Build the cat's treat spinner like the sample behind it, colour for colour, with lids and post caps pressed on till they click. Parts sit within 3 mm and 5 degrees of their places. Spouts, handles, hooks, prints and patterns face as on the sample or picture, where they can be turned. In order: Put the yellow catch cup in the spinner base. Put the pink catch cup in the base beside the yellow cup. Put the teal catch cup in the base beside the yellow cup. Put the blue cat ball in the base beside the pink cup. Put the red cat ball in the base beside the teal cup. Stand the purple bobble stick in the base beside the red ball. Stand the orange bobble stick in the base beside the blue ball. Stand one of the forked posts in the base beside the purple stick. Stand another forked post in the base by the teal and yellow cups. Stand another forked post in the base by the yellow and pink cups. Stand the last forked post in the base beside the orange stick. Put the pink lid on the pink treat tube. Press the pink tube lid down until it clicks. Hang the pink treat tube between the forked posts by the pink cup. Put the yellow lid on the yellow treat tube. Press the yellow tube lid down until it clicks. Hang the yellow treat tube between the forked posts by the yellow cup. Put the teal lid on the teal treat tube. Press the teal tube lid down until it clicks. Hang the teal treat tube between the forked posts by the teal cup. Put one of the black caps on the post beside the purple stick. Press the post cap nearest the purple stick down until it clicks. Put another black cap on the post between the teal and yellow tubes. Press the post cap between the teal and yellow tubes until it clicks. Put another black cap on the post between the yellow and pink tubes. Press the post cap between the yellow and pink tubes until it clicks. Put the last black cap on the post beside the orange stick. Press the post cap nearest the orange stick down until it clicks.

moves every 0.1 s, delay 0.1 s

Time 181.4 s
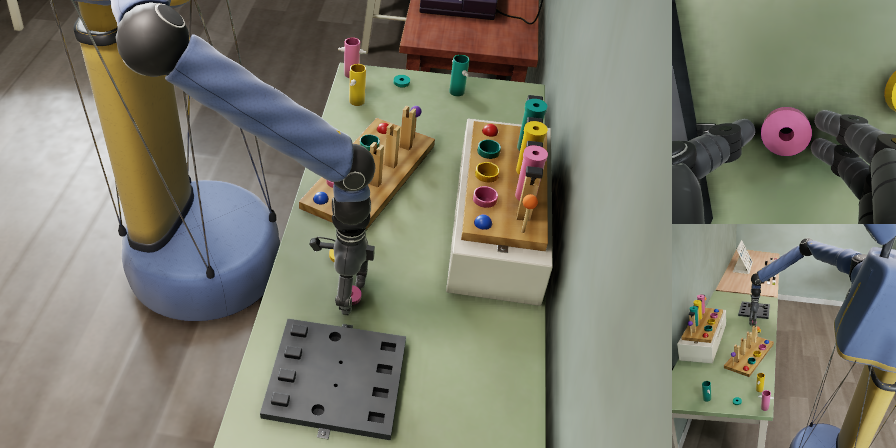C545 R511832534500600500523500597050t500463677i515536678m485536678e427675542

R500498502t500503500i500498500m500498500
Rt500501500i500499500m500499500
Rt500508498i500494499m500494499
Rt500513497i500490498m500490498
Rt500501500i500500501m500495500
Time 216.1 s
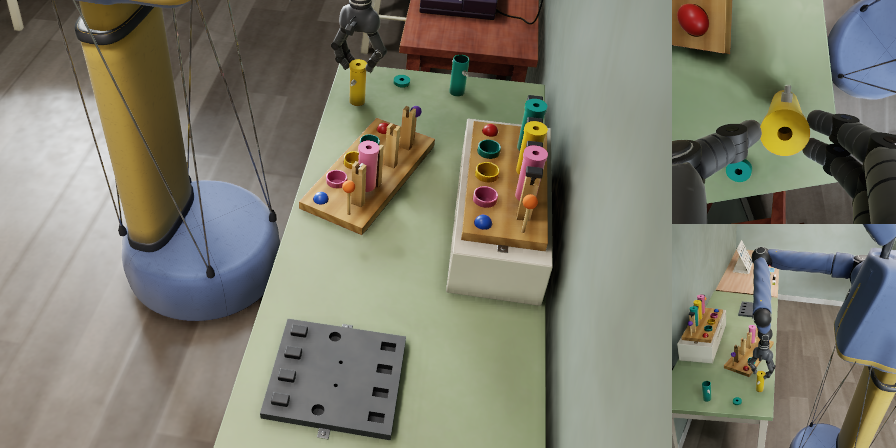C545 R519805719500600499410500544042t500466676i515532678m485530677e516673623

hold
Rt500499500i500502500m500502500
R499498502t500499500m500502500
R499493502
R499487501m500502501
R499485501
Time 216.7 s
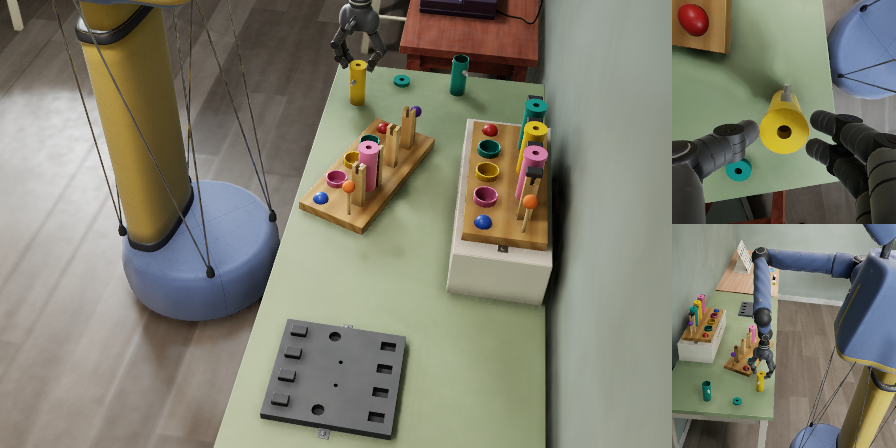C545 R519803719500600499410500544047t500464676i515535678m485534677e516672623

R499487501t500499500
R499492501
hold
hold
hold
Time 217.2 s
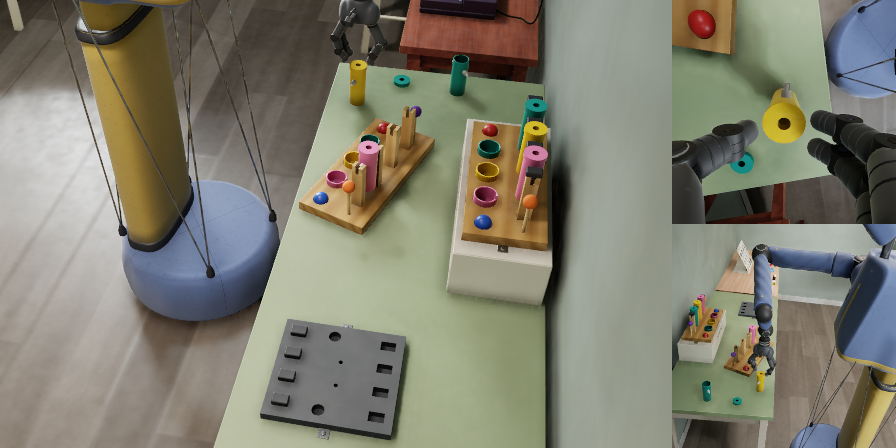C545 R519799719500600499410500544049t500463676i515535678m485535678e515669622

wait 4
Rt500507501i500492500m500491500
Rt500511501i500488500m500488500
R499499501t500511500i500488500m500487500
Rt500512500i500489500m500489500
Rt500508498i500495499m500494499
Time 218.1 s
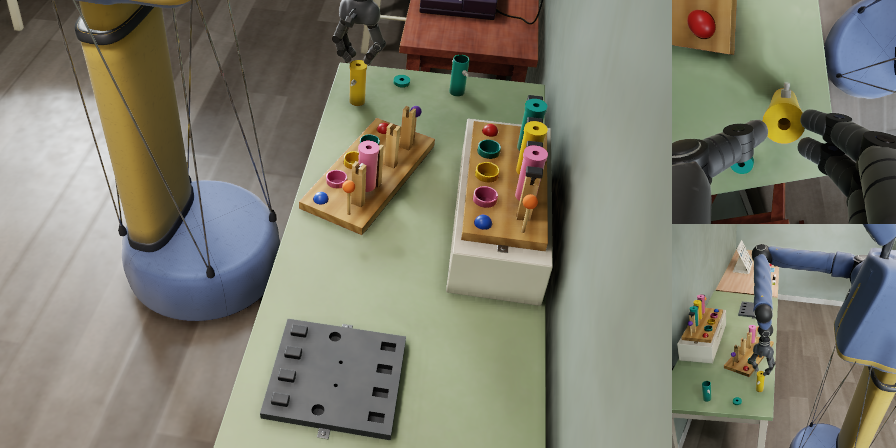C545 R519799719500600499410500544028t500474677i515524678m485524678e515669622

Rt500503500i500497500m500497500
Rt500505498i500495498m500495498
Rt500513495i500489496m500489496
Rt500502500i500499500m500498500
Rt500505498i500496499m500496499
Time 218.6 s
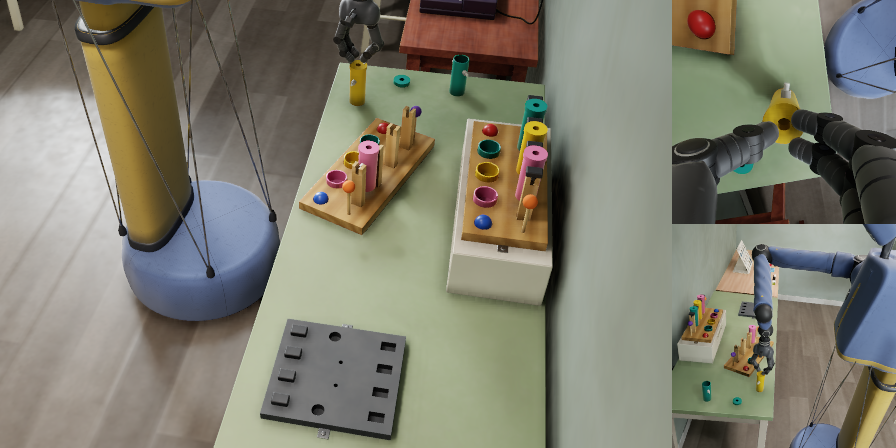C545 R519799719500600499410500544005t500486674i515514676m485514676e515669622

R500502501t500493504i500505503m500505503
R500507501
R500510501
R500512500m500502500e499508500
R500513500t500499500e499508500
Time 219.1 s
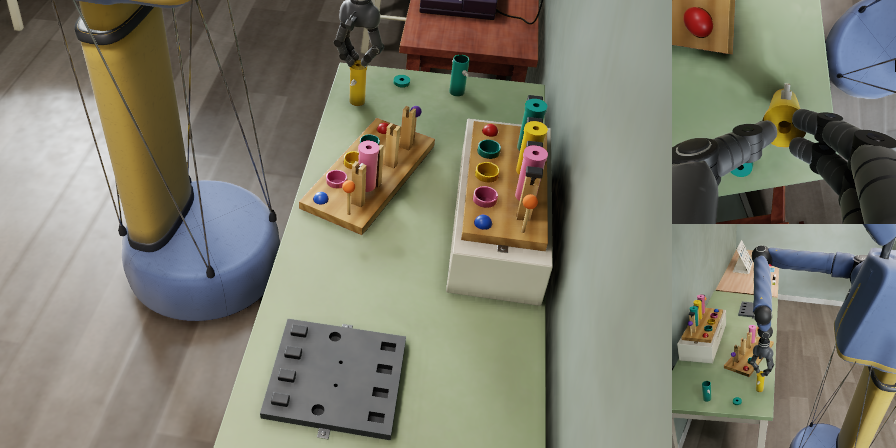C545 R519801719500600499410500544013t500482676i515518678m485517678e515671622

R500517500t500498500m500502500e499512500
R500519501e499515499
R500519500i500501501e499514500
Rt500503500i500498500m500499500
Rt500508498i500494499m500494499
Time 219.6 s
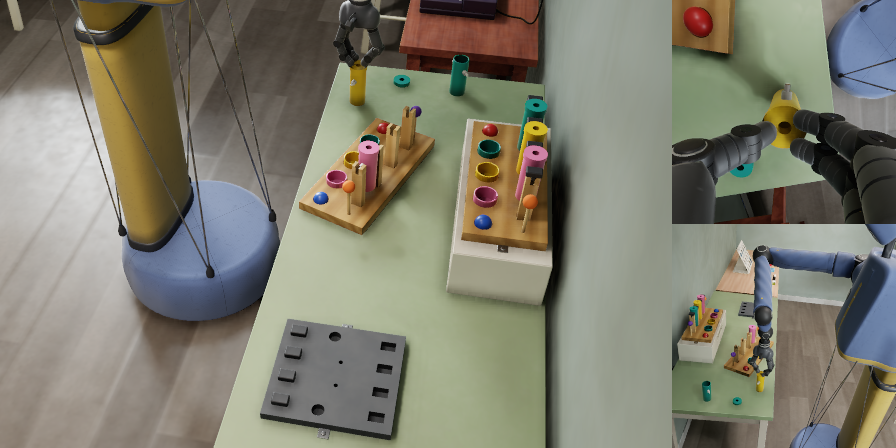C545 R519802719500600499410501544014t500481675i515518676m485517676e516671623

Rt500515495i500488497m500489497
R499516501t500513496i500490498m500490498
R498512501t500503499i500498500m500497500
R500505500t500488504i500510504m500507504
R500497499t500483506i500514505m500512505
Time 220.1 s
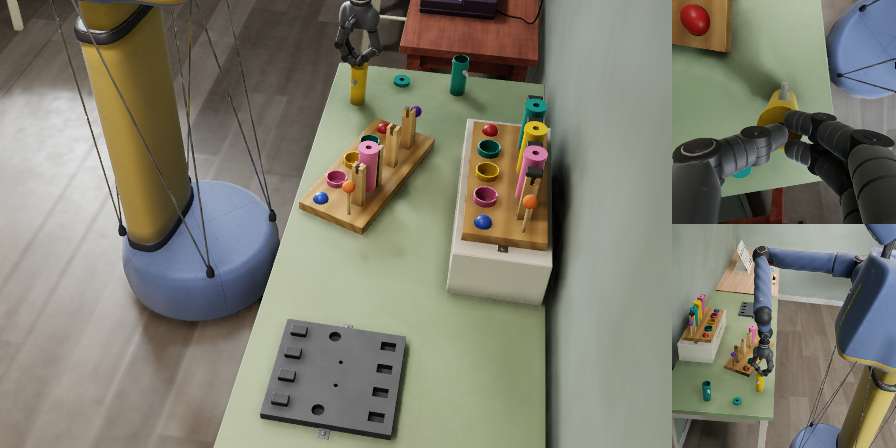C545 R519803719500600500410500544000t500492671i515509673m485512673e515672623

R500492499t500482506i500516505m500513505
R499491501t500486504i500513503m500511503
R498492502t500494501i500505501m500504501
R498495502t500501500i500500501m500500501
Ri500497500m500498500
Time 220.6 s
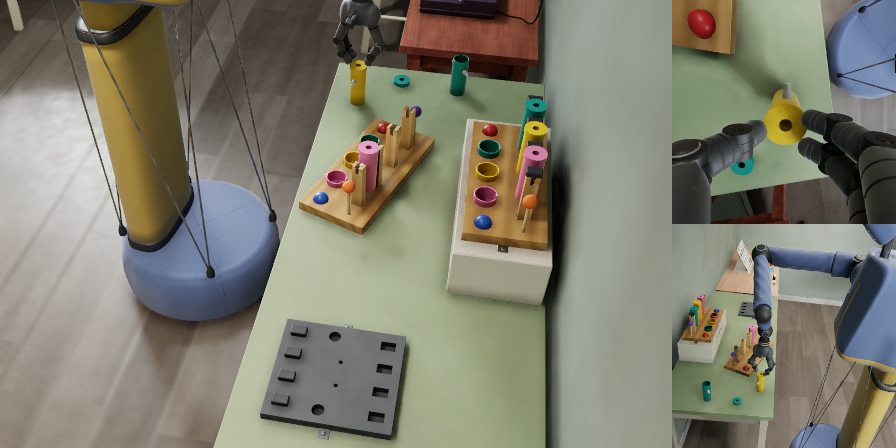C545 R519799719500600499410500544031t500472677i515526678m485525679e515670622

hold
hold
hold
Rt500497500i500503500m500503500
Rt500488500i500512500m500512500
Rt500485500i500516500m500515500
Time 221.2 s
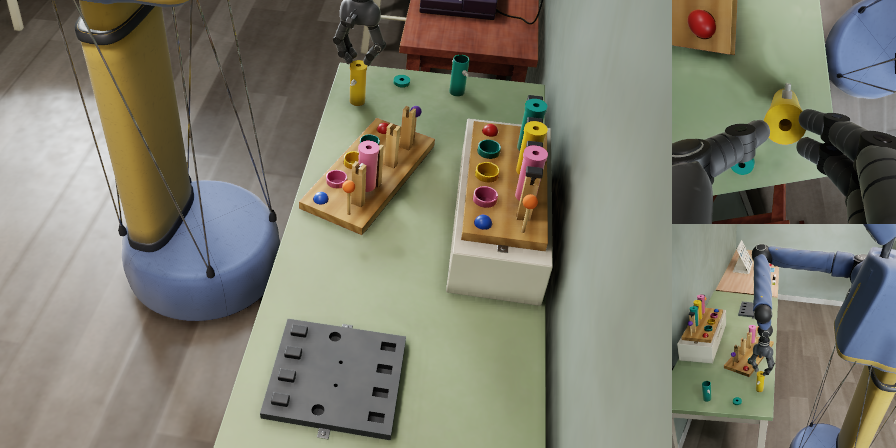C545 R519799718500600499410500544029t500473677i515525679m485525678e515669622

hold
hold
hold
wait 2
R499500501
R500503501500501500500
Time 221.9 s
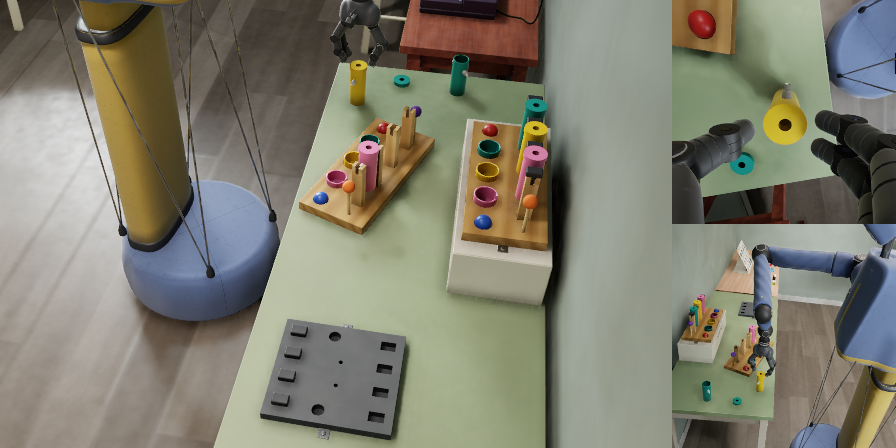C545 R519799718500600499410500544057t500460677i515540679m485539679e515670622

R500507501500502500500
R500511501500502500500
R500512501500502500500
R500510501
R499506502
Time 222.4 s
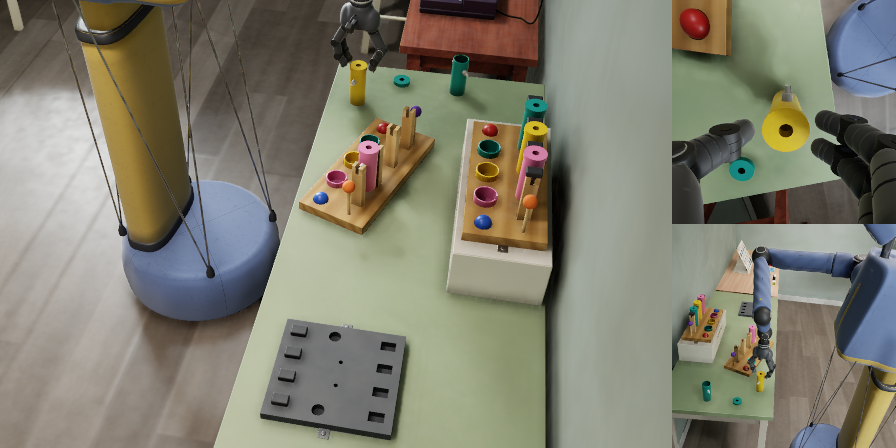C545 R519804718499600499412500547057t500460677i515540679m485539679e515674622

R499503502
hold
hold
hold
Rt500509500i500491500m500491500
Rt500513500i500487500m500487500
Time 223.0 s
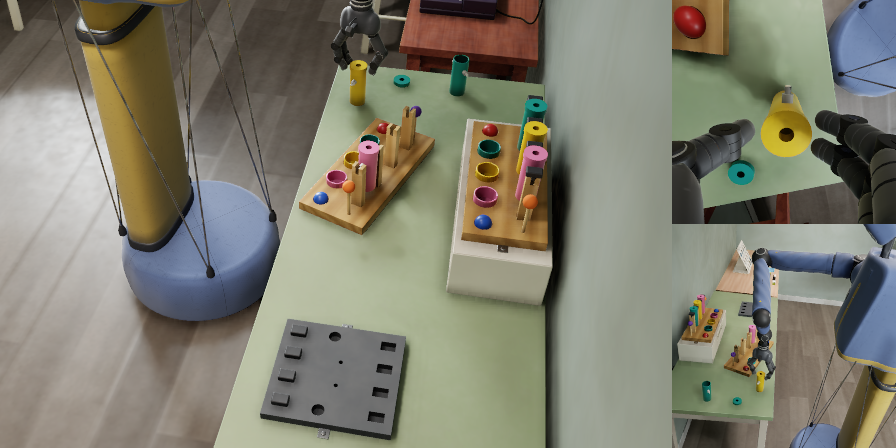C545 R519806718500600499412500547057t500460677i515539679m485539679e515675622

Rt500513500i500487500m500487500
Rt500505499i500496499m500496499
Rt500513495i500490496m500491496
Rt500517494i500487496m500489496
Rt500519493i500485495m500487496
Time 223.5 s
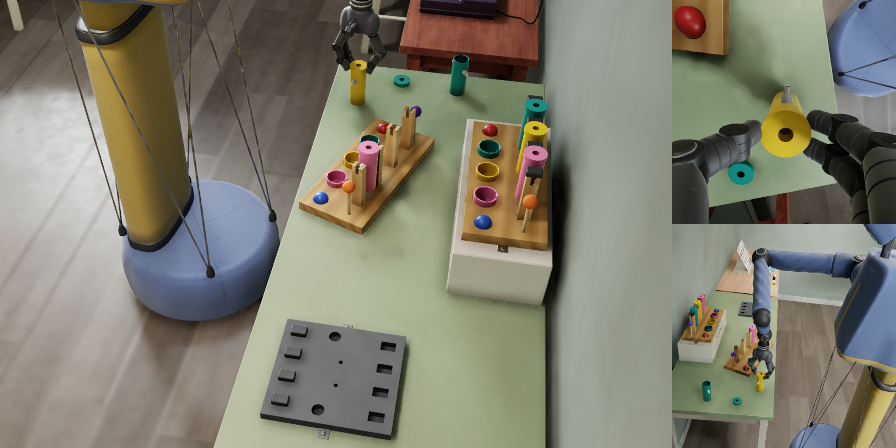C545 R519806718500600499412500547037t500470676i515531678m485529678e515675622

Rt500524491i500480494m500482495
Rt500526490i500478493m500480494
Rt500527489i500476492m500479493
hold
R499496501
R499490501
R499484500e500486497
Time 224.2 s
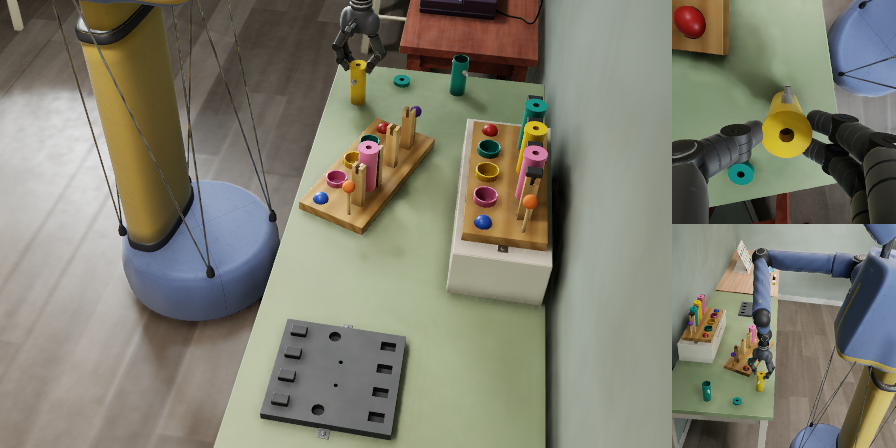C545 R519806718500600499412500547036t500471676i515531678m485529678e515675622

R500478499
R501473491
R503467479500501500500
R504464467
R506463459501501500500
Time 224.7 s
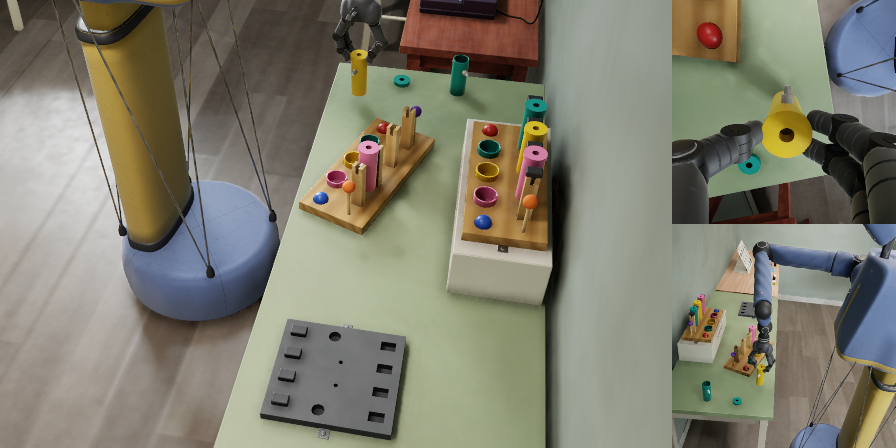C545 R520792712500600500412500548036t500471676i515531678m485529678e511662613

R506465457501501500500
R507466455e471472456
R507467455500501500500e469473458
R508467455501501500500e465476457
R507467453e462478457
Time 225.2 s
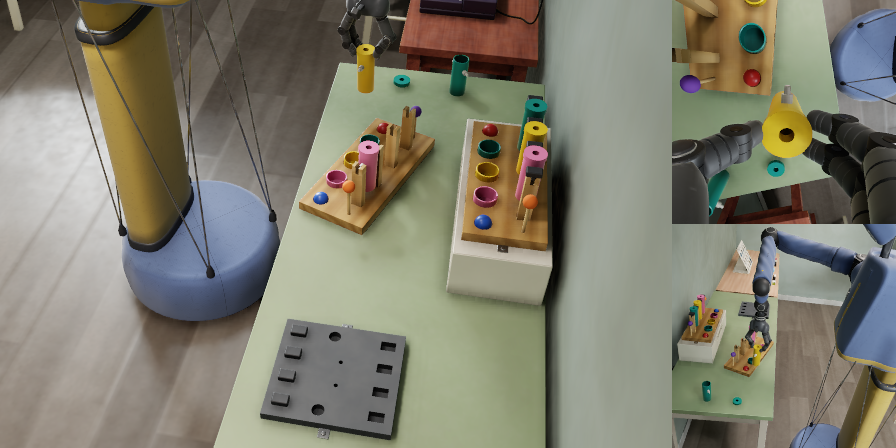C545 R523776691501600501413500549036t500471676i515531678m485529678e499650594

R507467453501501500500e461479460
R507467454
R508467453500501499500
R507468453500501499500
R507469453500502500500e460486469
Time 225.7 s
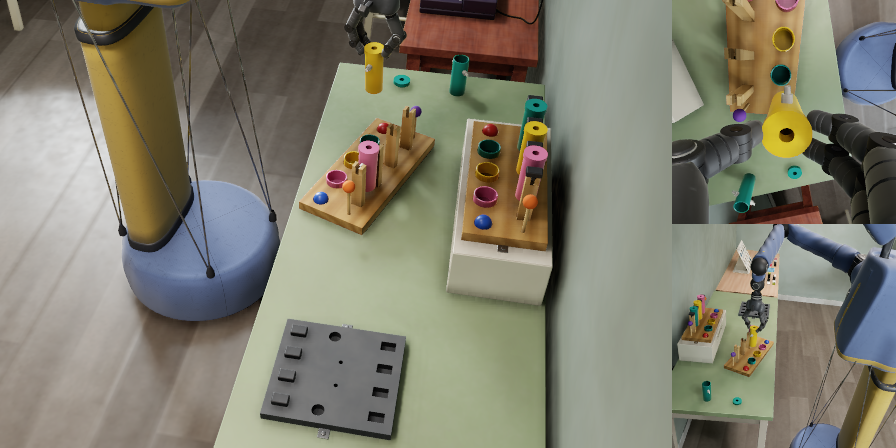C545 R528758663502600504413500550036t500471676i515531678m485529678e475638570

R507477451e463479476
R508490449500501500500e465481479
R507509454e472497481
R506530463500501499500e483516485
R504546475e493527489
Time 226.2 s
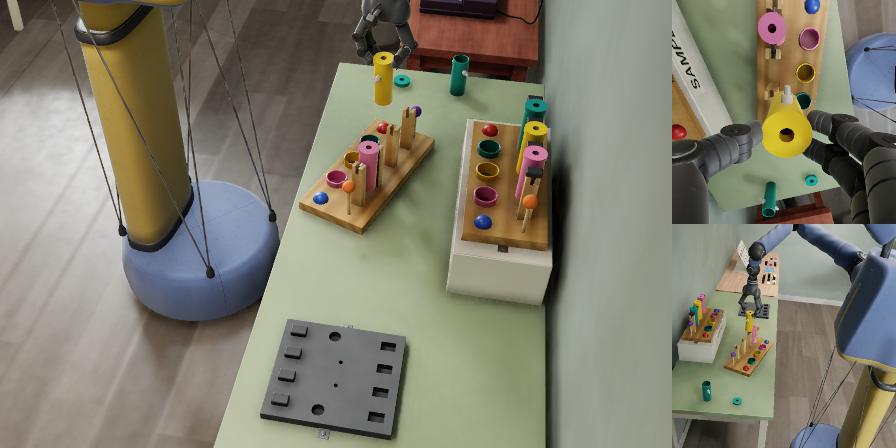C545 R532754638502600505414499552036t500471676i515531678m485529678e459634560

R502553484e501532494
R501551492500500500500e503537495
R500546498e503537496
R499535500
R499523501
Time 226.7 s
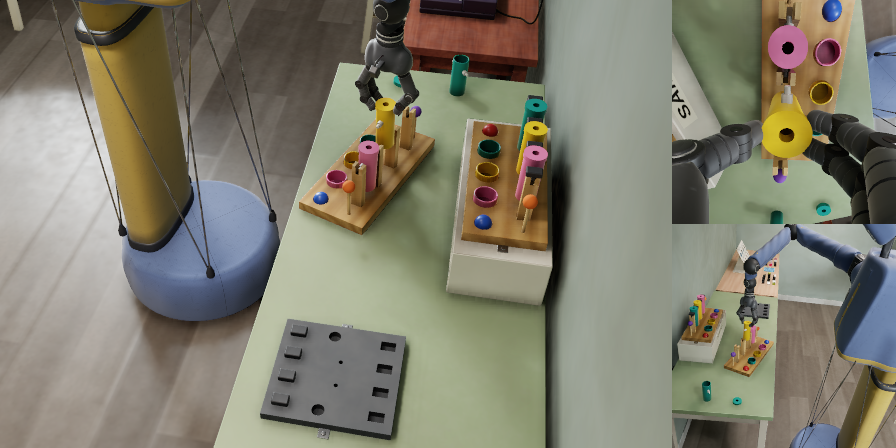C545 R533778631501600506415498552036t500471676i515531678m485529678e461648558

R499512502
R499505502
hold
hold
hold
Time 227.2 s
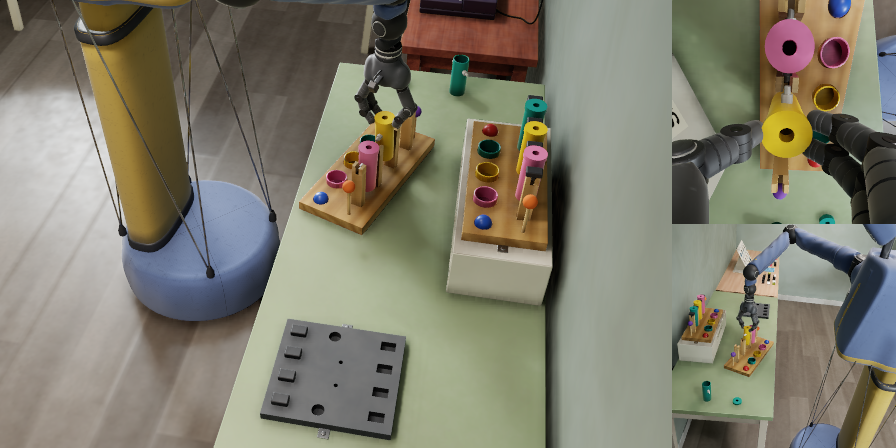C545 R533785631502600506415499552036t500471676i515531678m485529678e462652559

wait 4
R500500504
R501502506
R501505505
R500507502
R499507501
R499505501
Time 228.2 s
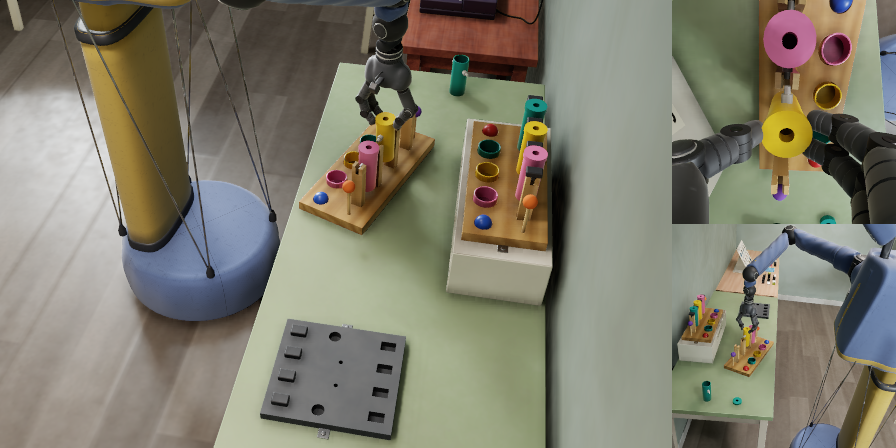C545 R533788632502600505415499552036t500471676i515531678m485529678e463655559

hold
hold
R499499501
R499499500
hold
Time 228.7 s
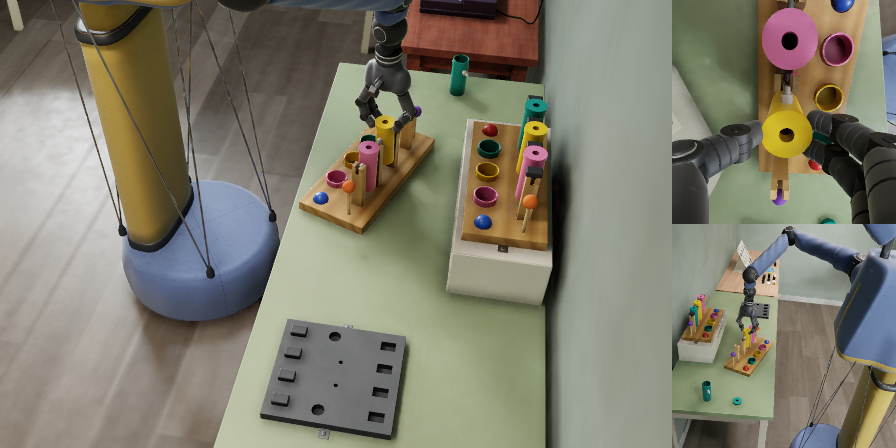C545 R533789632502600506415499552036t500471676i515531678m485529678e463655559

R499499500
R499501501
R499502501
R499502501
R499501502
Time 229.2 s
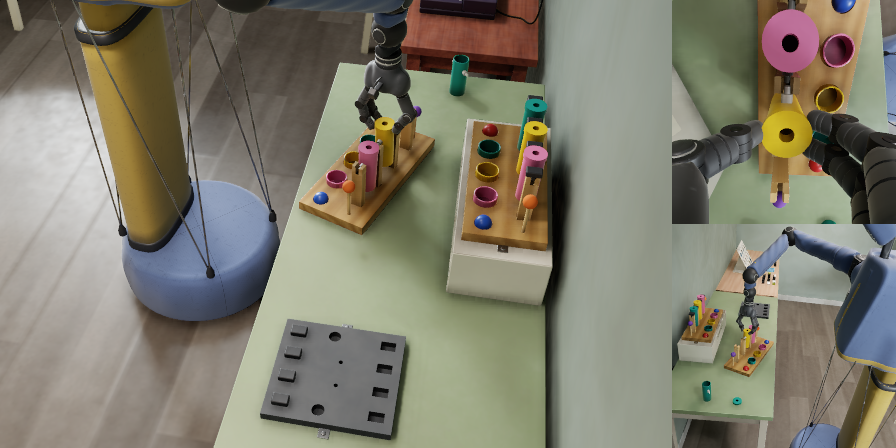C545 R533790632502600506415499552036t500471676i515531678m485528678e463656559

R499500502
hold
hold
hold
hold
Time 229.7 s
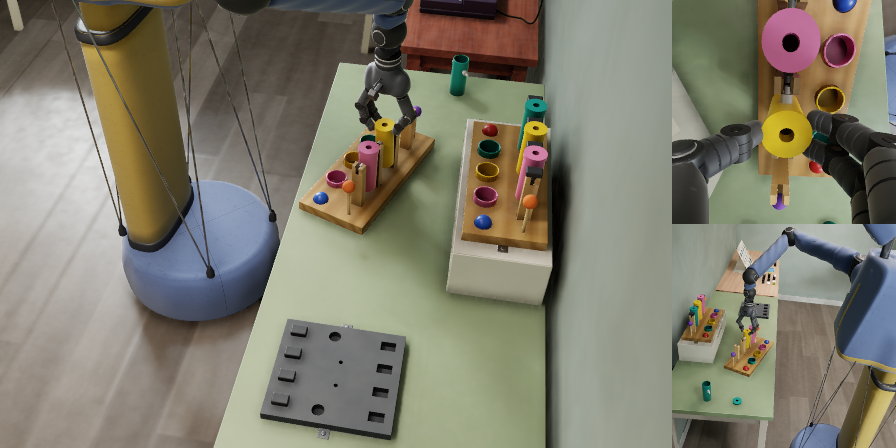C545 R533791632502600505415499552036t500471676i515531678m485528678e463656559

R500500502499500501500
R501502503498500502500
R501503504497500502500
R500503504497500502500
R499503503497500502500
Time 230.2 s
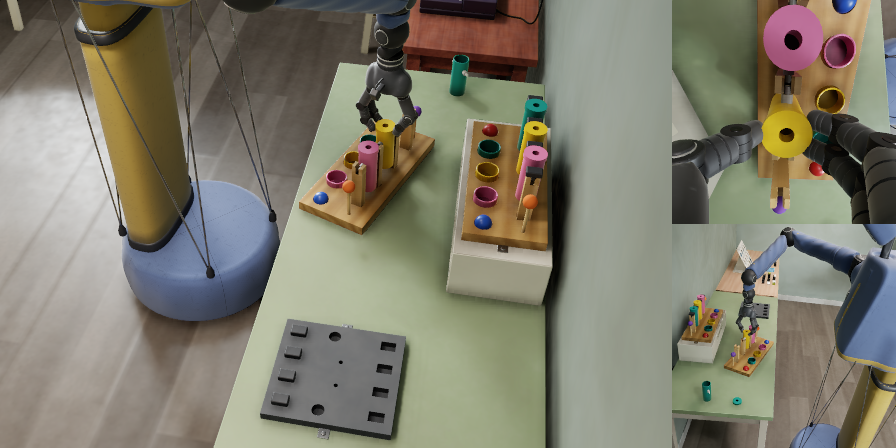C545 R534793632500600503415499552036t500471676i515531678m485528678e468656562

R499503502
R499503502499500501500
hold
R499500502
hold
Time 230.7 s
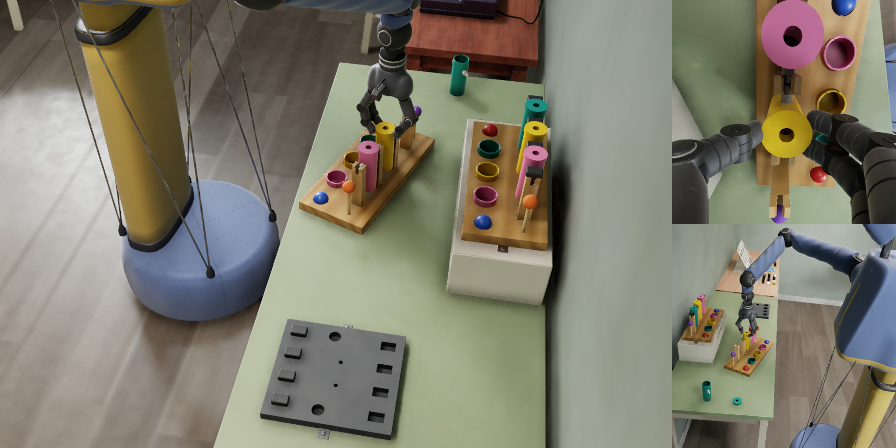C545 R534794633498600500415498552036t500471676i515531678m485528678e470657564

hold
hold
hold
Rt500513496i500487496m500489497
Rt500499500i500499500m500499500
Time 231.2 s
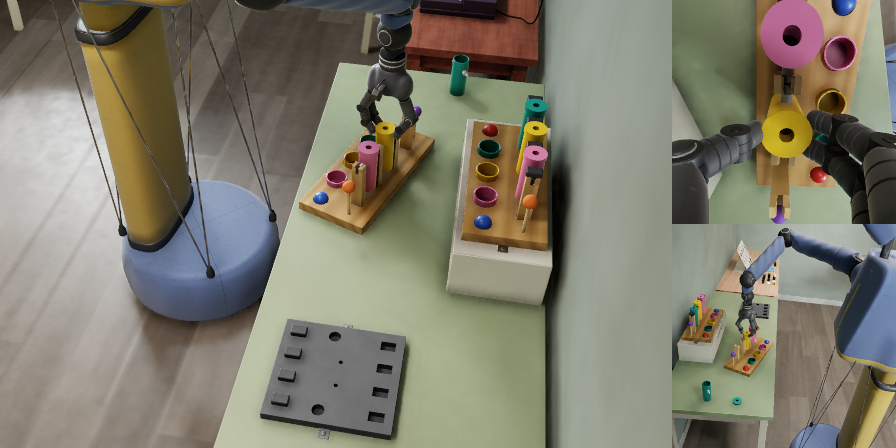C545 R534795633498600500415498552036t500471676i515531678m485528678e470657564

R499498501t500499500i500501500m500501500
Rt500498500i500503500m500503500e501498501
Rt500498500i500504500m500504500
Rt500497500i500504500m500504500
hold
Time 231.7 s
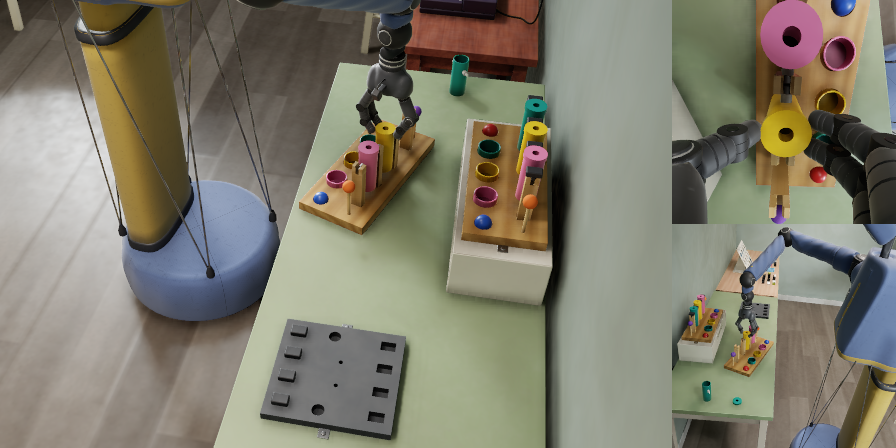C545 R534794633498600500415498552043t500467676i515534678m485532678e470656564

Rt500497500i500501500m500503500
hold
hold
Rt500499500
hold
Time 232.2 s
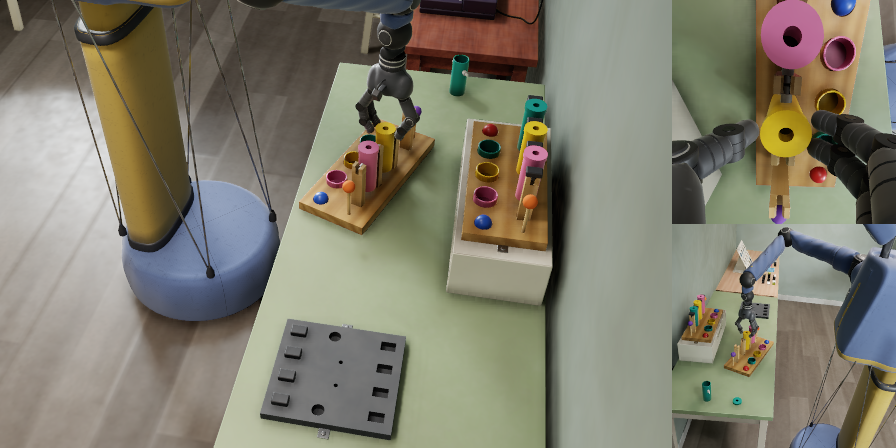C545 R534794633498600500415498552049t500464676i515536678m485535678e470656564

hold
R499492501t500496500i500504500m500504500
R499485503
R501478510499499500500
R503476520499497500500
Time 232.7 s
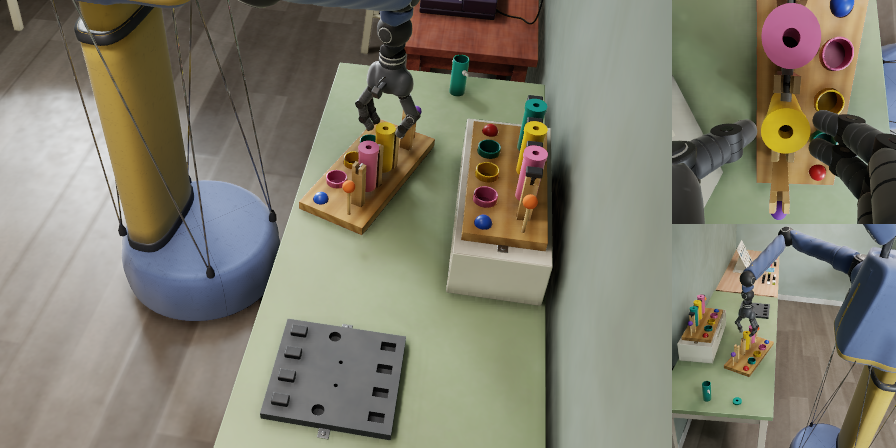C545 R534792633498600501415498552054t500461676i515538678m485538678e470655564

R505484536500493500500
R507495550500489500500e532499527
R508504555500486500500e538503534
R509507555500486500500e536507534
R508510555500486500500e534511534
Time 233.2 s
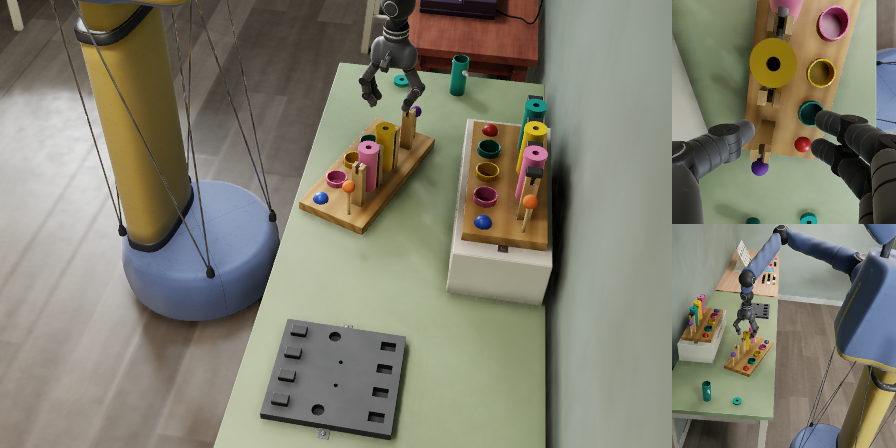C545 R537787654498600500407498537057t500460676i515539678m485539678e486652578

R508510555501486499500e534509538
R508510555501486499500
R508510555500486499500
R508511555500485499500
R509510555500485499500
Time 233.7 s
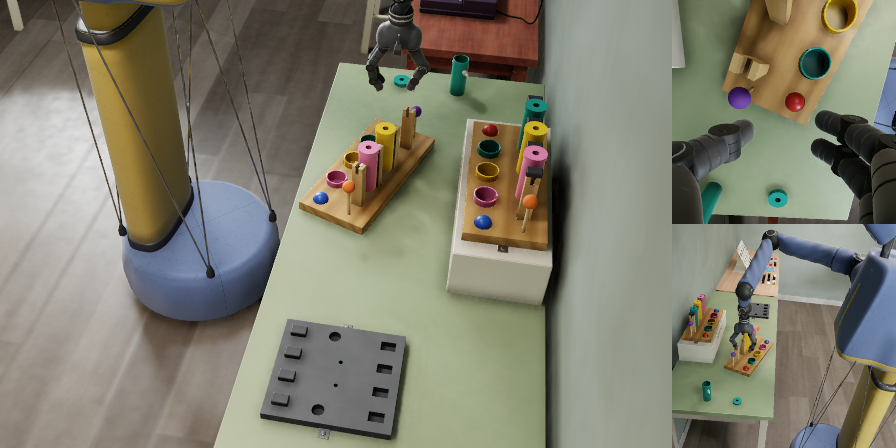C545 R542793679499600500401499515057t500460676i515539678m485539678e500656595

R508511555501486500500e526508543
R507511555501486500500e525508545
R509510554500486499500
R509511555500486499500
R507515555500486499500
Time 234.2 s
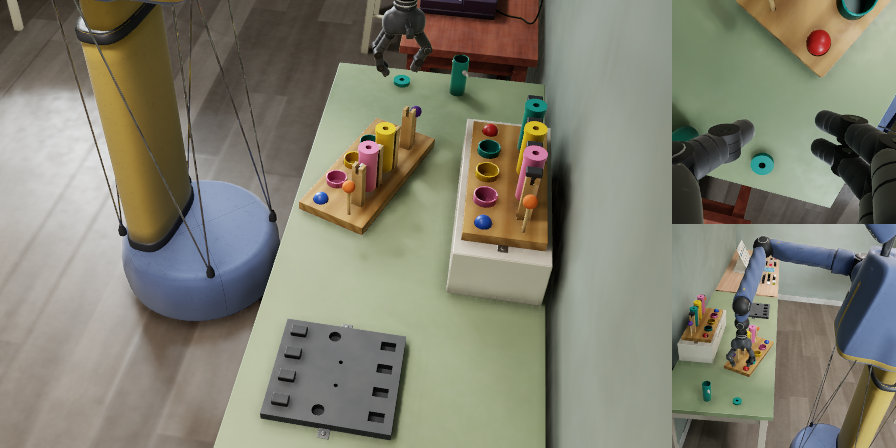C545 R547798707499600500401499489057t500460676i515539678m485539678e515660620

R508516553501485499500
R507521550501486499500
R507527545500488499500e512519546
R505530535500492499500e508521538
R503529524500496499500e504522527
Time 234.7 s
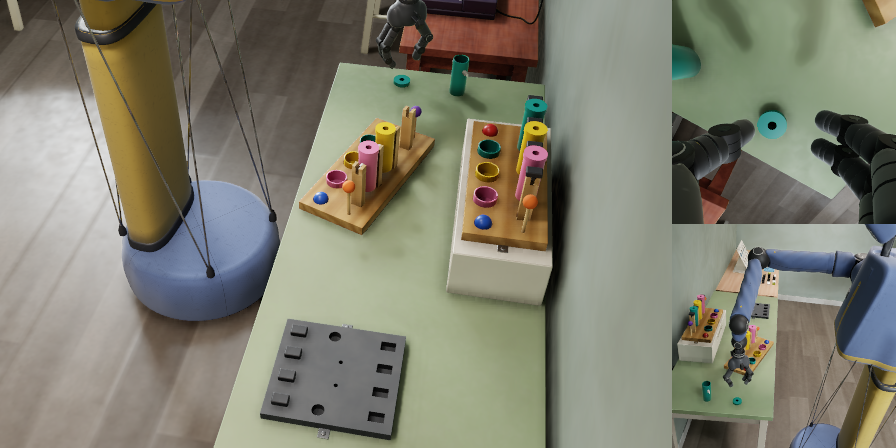C545 R551809733499600500406499465057t500460676i515539678m485539678e523669645

R501522513
R499517506
R500508501
hold
R499499501
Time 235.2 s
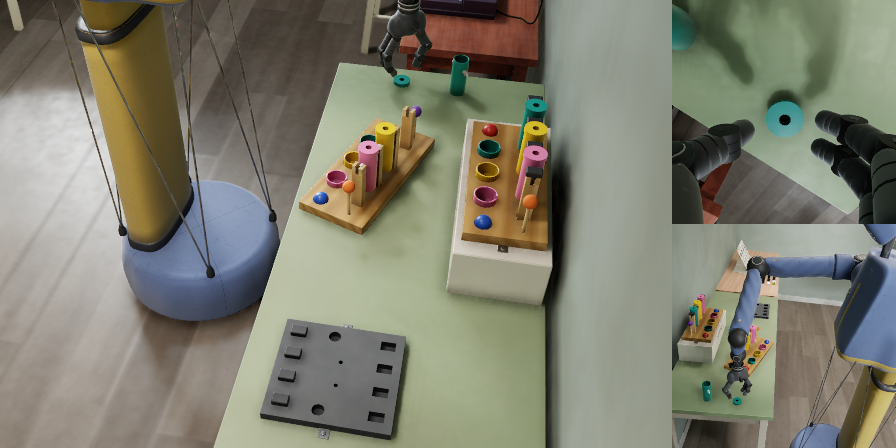C545 R553820740500600500408500461057t500460676i515539678m485539678e524677654

hold
hold
hold
R499506502
R499513503
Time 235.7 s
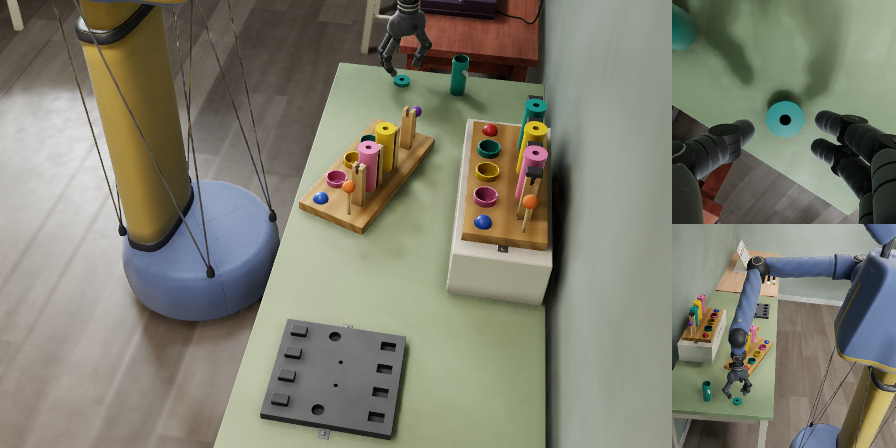C545 R553821740500600500408500461057t500460676i515539678m485539678e524677654

R499521503
R499523502
R498520502
R500512501
R500506501
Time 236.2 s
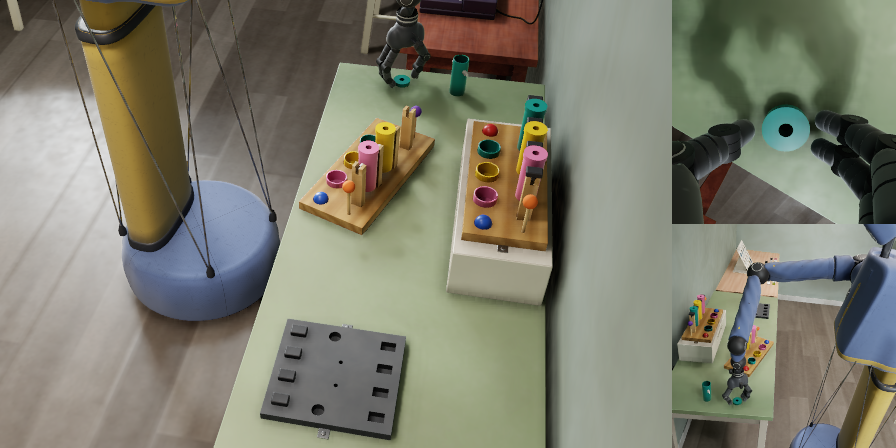C545 R552831741500600500408500462057t500460676i515539678m485539678e523685657

hold
hold
hold
R499499500t500508500i500492500m500492500
Rt500501500i500499500m500499500
Rt500505499i500495499m500496499
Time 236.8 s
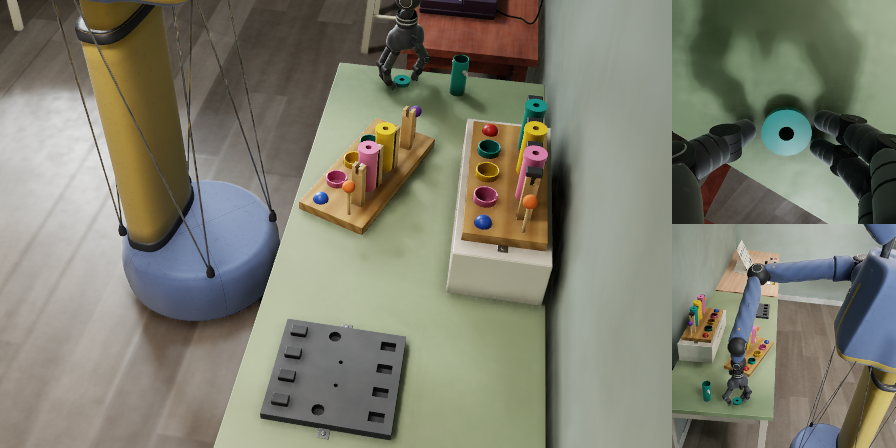C545 R552832741500600500408500461051t500463676i515537678m485536678e523685657

Rt500504500i500495500m500495500
Rt500504500i500495500m500496500
Rt500503501i500496501m500496501
Rt500504500i500495500m500496500
Rt500504500m500496500
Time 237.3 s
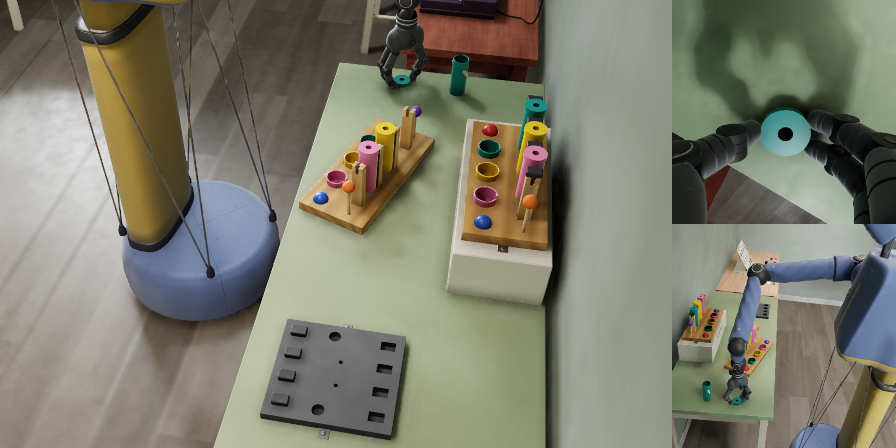C545 R552832741500600500408500461040t500468677i515531678m485530678e523685656

Rt500504499m500497499
Rt500509497i500493498m500494498
Rt500513496i500490497m500491497
hold
Rt500513497i500488497m500490498
Rm500491498
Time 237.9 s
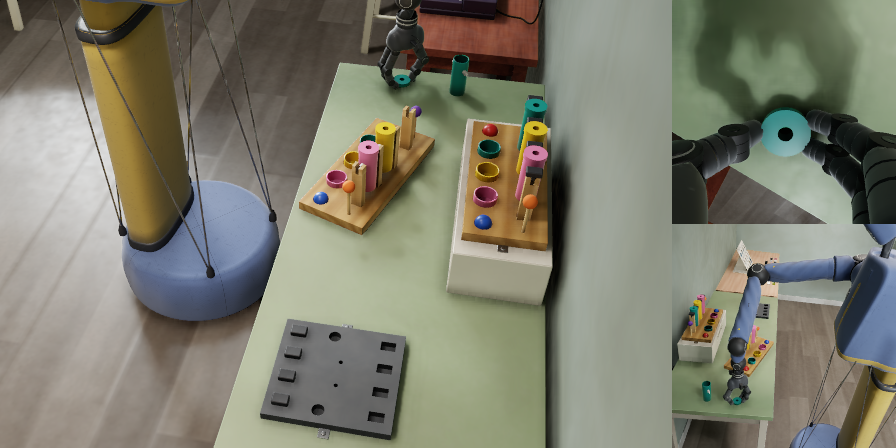C545 R552832741500600500408500461038t500469676i515530678m485529677e523685656

hold
Rt500513496
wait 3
R499499500
hold
hold
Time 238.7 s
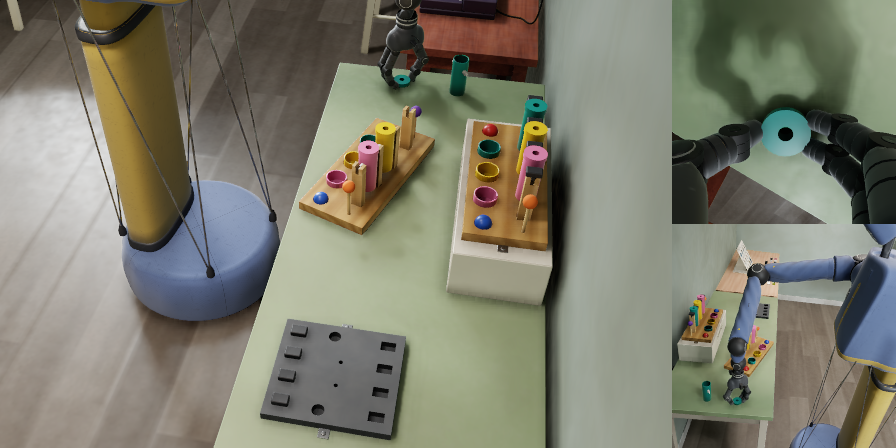C545 R552832741500600500408500461038t500469676i515530678m485529678e523685656

hold
R499492501
R500483501
R502470500
R506461500e502473493
R515452499e503466496
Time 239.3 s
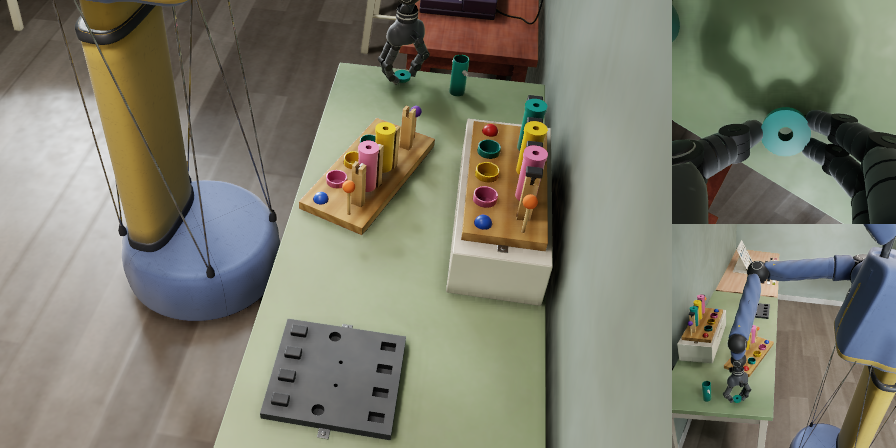C545 R553824740500600500408500462038t500469676i515530678m485529678e524678654

R524450498e503465500
R534455496
R542462495
R548471494499500500500
R552476494
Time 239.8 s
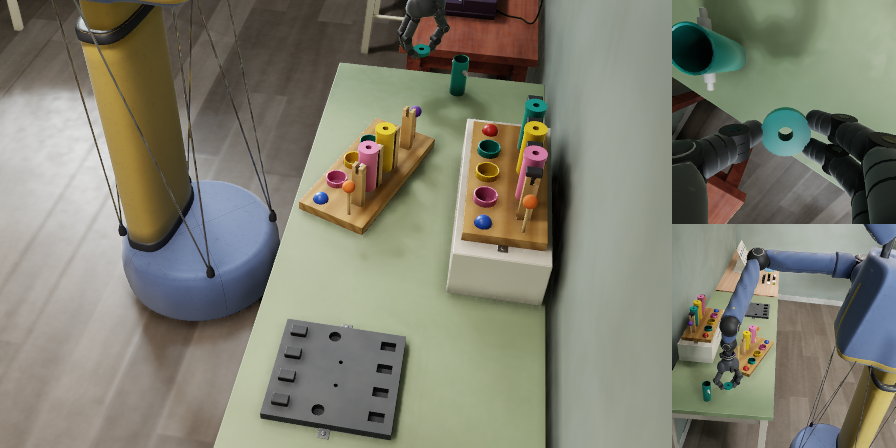C545 R569802738500600500408500462038t500469676i515530678m485529678e525663655

R549483495
R541490495499500499500
R528498497
R515503498
R505504500
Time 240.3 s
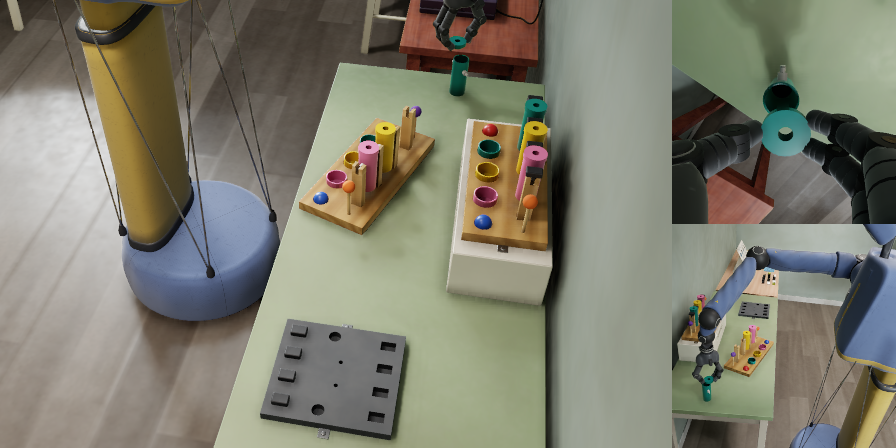C545 R590796735500600499408499461038t500469676i515530678m485529678e526661662

R501501501
hold
hold
R500504496
R501510492
